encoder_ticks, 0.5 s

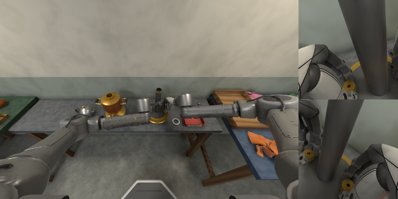R joints 59 52 -91 105 26 -36 88, 636 -117 53, -8 25 -97, 96 27 -1, 16, tips 16 36 133, 25 67 136, 6 69 135, -11 62 131. L joints 47 26 -72 100 13 -78 105, 635 -9 56, 7 -26 -96, -96 -26 1, 16, tips 16 -36 134, 26 -67 136, 6 -70 136, -11 -62 131. Torso joints 704. Base. Head 0 46. Camera 137 -2 684, 69 0 -72, 0 -100 0
2722,2644,1010,3239,2345,1640,3048,16,16,36,133,25,67,136,6,69,135,-11,62,131,2582,2348,1232,3190,2197,1158,3240,16,16,-36,134,26,-67,136,6,-70,136,-11,-62,131,704,0,0,2048,2048,2569

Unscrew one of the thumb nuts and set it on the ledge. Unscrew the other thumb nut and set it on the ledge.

3037,2564,575,3118,2680,2130,2698,1,16,47,130,24,57,133,6,64,133,-11,62,131,2562,2195,1291,3082,2128,873,3477,1,17,-48,130,24,-57,133,6,-62,133,-11,-62,131,704,0,0,2048,2048,2569
